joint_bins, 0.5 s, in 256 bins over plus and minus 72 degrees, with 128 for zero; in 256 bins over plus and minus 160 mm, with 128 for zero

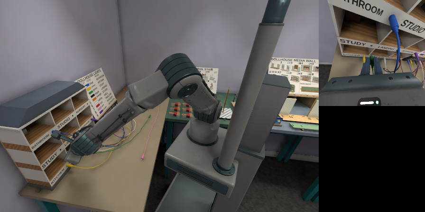R joints -88 47 -40 100 -45 24 71, 494 450 942, 76 -3 -65, 34 -84 43, 11. Torso joints 516. Base. Camera -57 652 1426, 45 -75 -49, -86 -52 2

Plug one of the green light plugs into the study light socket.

134 130 132 120 131 132 123 0 128 128 128 128
